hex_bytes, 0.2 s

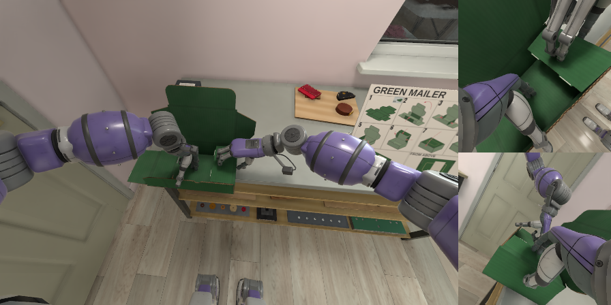R 4 510 306, -42 91 5, -90 -42 9, 55, tips 15 12 124, 24 82 125, 6 82 125, -10 40 66. L -143 543 288, -14 88 -45, -28 -47 -84, 96, tips 15 19 120, 22 -95 127, 6 -97 125, -10 -40 66. Base. Head 5 55. Camera 1383, 0 82 57, 100 0 0

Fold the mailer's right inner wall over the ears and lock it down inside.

7FD7F285997E8018016C0800800800800800800800800800800800800800800800800800800000800800800800800800800800800800800800800800800800800
